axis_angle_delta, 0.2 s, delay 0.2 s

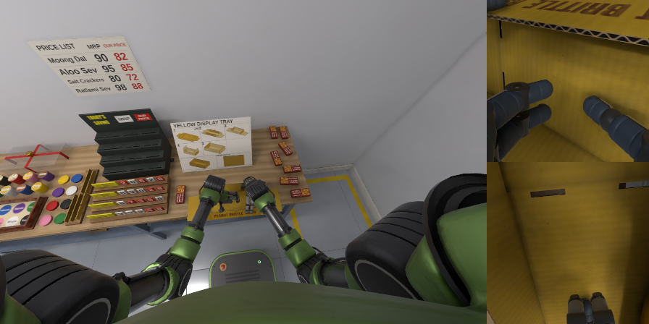R 443 -68 43, 0 14 -99, -100 1 0, 126, tips 0 -89 136, 12 90 137, -12 89 137. L 429 5 30, 2 -56 -83, -1 83 -56, 26, tips 0 22 146, 12 -21 147, -12 -21 147. Base. Camera 98 -9 945, 52 -6 -85, -12 -99 0

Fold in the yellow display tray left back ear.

right position: -2.8 -0.1 0.1; rotation: -0.26 -0.93 0.25 0.3; thumb: 0.0 0.0 0.0; index: 0.0 -0.7 0.4; middle: 0.0 -0.4 0.3
left position: -0.5 0.2 -1.0; rotation: 0.19 0.98 -0.06 0.5; gripper: 5.4; thumb: 0.0 2.8 0.4; index: 0.0 0.0 0.0; middle: 0.0 0.0 0.0
base: 0.0 0.0 0.0
